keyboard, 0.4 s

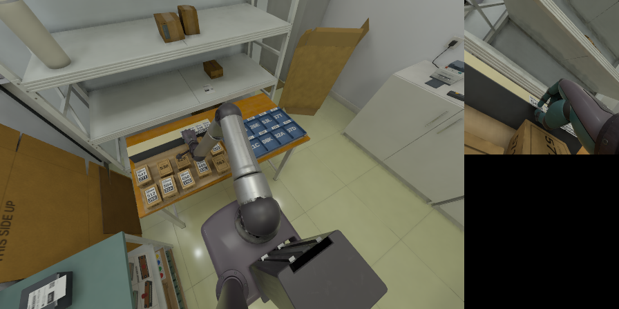R -302 774 662, -34 71 62, -34 -70 63, 0, tips 16 36 122, 17 57 123, 6 43 74, -10 40 66, -21 39 59. Base. Camera 1619, 0 83 56, 100 0 0

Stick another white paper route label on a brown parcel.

> w1 z9 thumb -1 -6 2 index -2 7 3 ring 0 0 1 little -1 0 0
